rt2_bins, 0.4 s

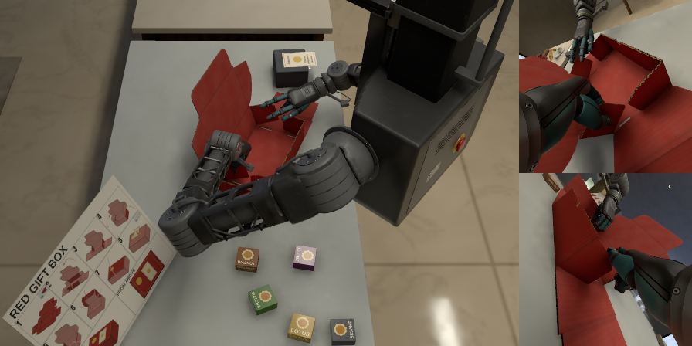R 509 -243 33, 45 31 -84, 20 88 43, 0, tips 46 105 76, 27 143 96, 5 40 64, -17 144 98. L 467 37 56, 16 11 -98, -24 97 7, 0, tips 15 -38 125, 19 -53 119, 4 -50 114, -11 -45 108. Base. Camera -321 872 1416, 41 -49 -77, -76 -65 1

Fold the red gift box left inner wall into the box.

0 128 128 128 128 128 128 255 128 128 128 128 128 128 128 128 128 128 128 128 128 128 124 128 128 127 255 127 141 135 128 128 128 128 128 128 128 128 128 128 128 128
